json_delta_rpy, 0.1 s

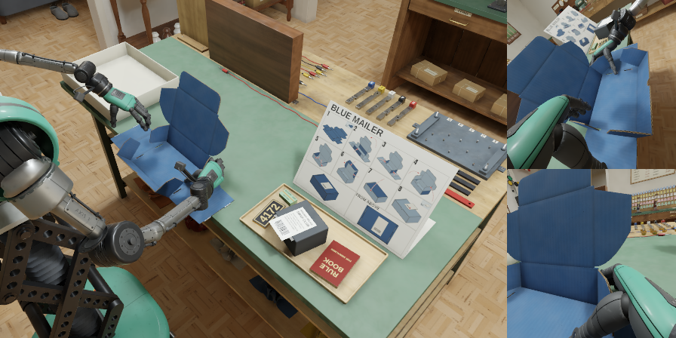R 510 -80 842, 9 76 -65, 98 5 20, 96, tips 21 -12 123, 21 103 125, 4 105 126, -13 106 121, -27 102 103. L 406 171 942, 1 -4 -100, -63 78 -4, 96, tips 15 12 123, 21 -105 124, 4 -106 126, -12 -106 121, -28 -104 102. Base. Camera -26 -940 1847, 47 53 -71, 74 -67 0

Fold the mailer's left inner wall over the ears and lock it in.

{"right": {"grip": 0.90}, "left": {"position": {"x": -5.4, "y": 11.8, "z": -1.6}, "rotation": {"roll": -0.5, "pitch": -0.1, "yaw": 6.1}}}
